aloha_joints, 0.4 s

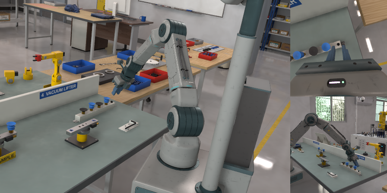R joints 58 39 12 97 13 18 -36, 511 -459 97, 44 -22 -87, -45 -90 0, 22. Torso joints 504. Camera -64 1099 717, 24 -91 -35, -94 -30 14
[1.008, 0.674, 0.205, 1.685, 0.233, 0.322, -0.620, 0.20, 0.504]

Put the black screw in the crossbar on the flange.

[1.000, 0.698, 0.202, 1.671, 0.230, 0.312, -0.620, 0.20, 0.504]
